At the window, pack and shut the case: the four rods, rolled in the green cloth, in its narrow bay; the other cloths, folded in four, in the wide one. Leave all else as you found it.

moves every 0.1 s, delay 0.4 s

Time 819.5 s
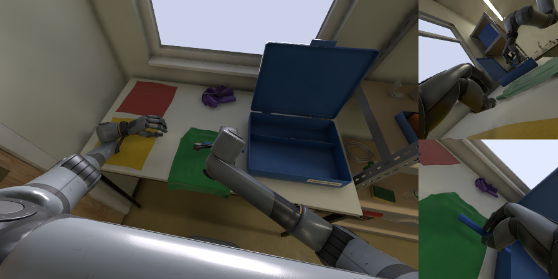C557 R515649338501600504518496598011t517533623i525560624m506560625r486543557e574618251 L451657363579559514442581489022t517472624i525434625m506434625r486434621e420604289 E510556

R481521490
R487517493
R492511495
R497506497
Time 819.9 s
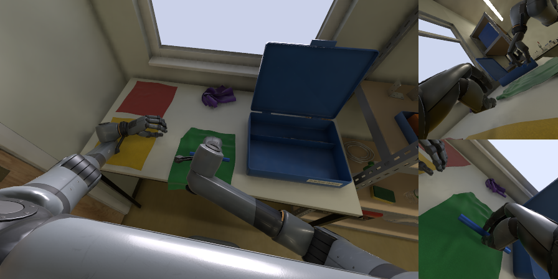C557 R500657331501600504518496598011t517533623i525560624m506560625r486543557e567620250 L451657363579559514442581489022t517472624i525434625m506434625r486434621e421604289 E510556

hold
hold
hold
R500500500
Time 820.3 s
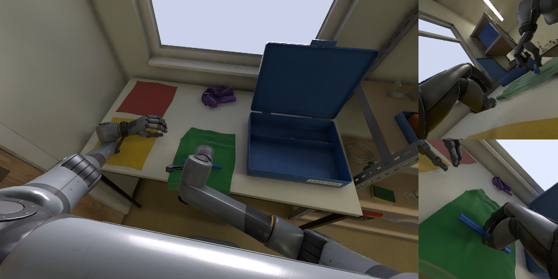C557 R494664327501600504518496598011t517533623i525560624m506560625r486543557e563621249 L451657363579559514442581489022t517472624i525434625m506434625r486434621e421604289 E510556

hold
R500501500
R500501500
R500502500
R500502500
R500503500
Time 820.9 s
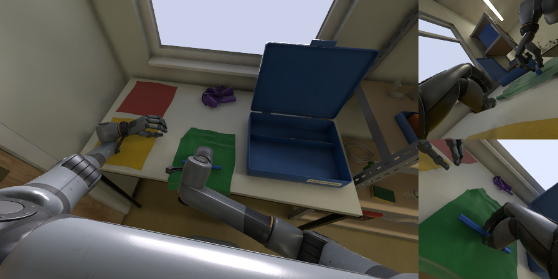C557 R494665327501600504518496598011t517533623i525560624m506560625r486543557e563621248 L451657363579559514442581489022t517472624i525434625m506434625r486434621e421604289 E510556

R500503499
R500503499
R500503500
R500503500
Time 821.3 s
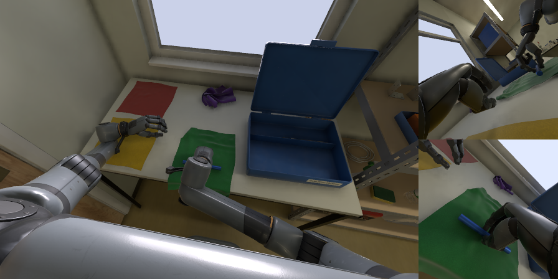C557 R494666327501600504518496598011t517533623i525560624m506560625r486543557e563621248 L451657363579559514442581489022t517472624i525434625m506434625r486434621e421604289 E510556

R500500500
hold
hold
hold
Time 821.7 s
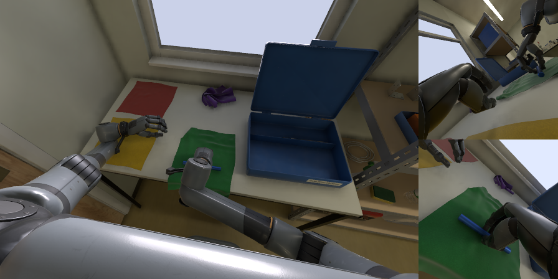C557 R493667327501600504518496598011t517533623i525560624m506560624r486543557e563621248 L451657363579559514442581489022t517472624i525434625m506434625r486434621e421604289 E510556

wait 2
Rt501507498i500497499m500497499
Rt500503500i500499500m500499500
Rt500499500i500501500m500501500
Rt500499500i500501500m500501500
Rt500498500i500502500m500502500
Rt500498500i500502500m500502500
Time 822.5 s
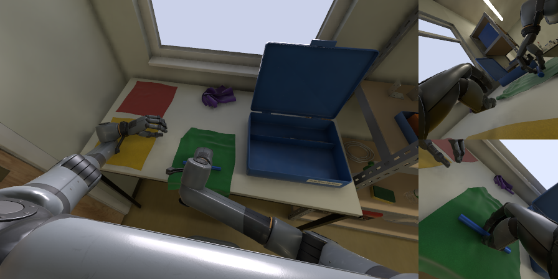C557 R493667327501600504518496598011t517533623i525560624m506560624r486543557e563621248 L451657363579559514442581489022t517472624i525434625m506434625r486434621e421604289 E510556

Rt500497500i500502500m500503500
hold
Ri500501500r500498504
Ri500501500r500497507
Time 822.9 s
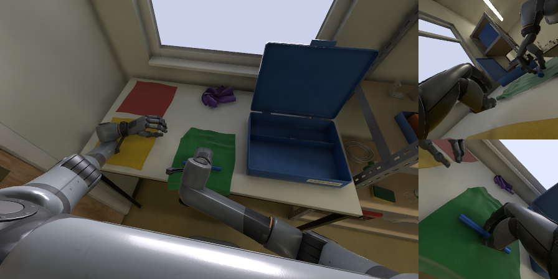C557 R493667327501600504518496598013t517531624i525562624m506562625r486543557e563621248 L451657363579559514442581489022t517472624i525434625m506434625r486434621e421604289 E510556

hold
Rr500499506
hold
hold
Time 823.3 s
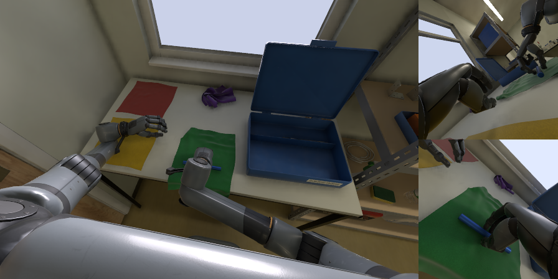C557 R493667327501600504518496598019t516528624i525564624m506565625r486543557e563621248 L451657363579559514442581489022t517472624i525434625m506434625r486434621e421604289 E510556

R500497500r500500501
R500494500r500500501
R500491500
R500489500
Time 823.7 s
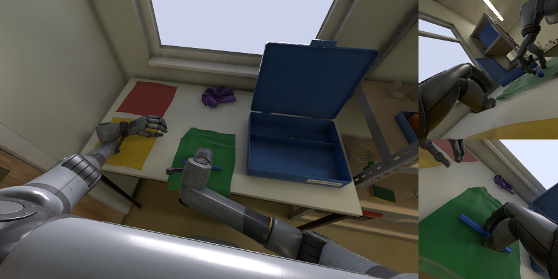C557 R493667327501600504518496598019t516528624i525565624m506565625r487540565e563621248 L451657363579559514442581489022t517472624i525434625m506434625r486434621e420604289 E510556

R500486500
R500485500
R500490500
hold
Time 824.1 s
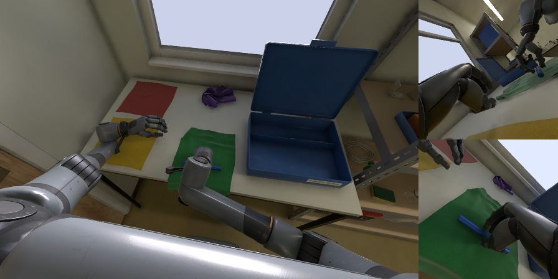C557 R493665327501600504518496598019t516528624i525565624m506565625r487540567e563621248 L451657363579559514442581489022t517472624i525434625m506434625r486434621e421604289 E510556

hold
hold
R512491505t500495500i501506500m500506500
R524481510t500489500i501511500m500511500
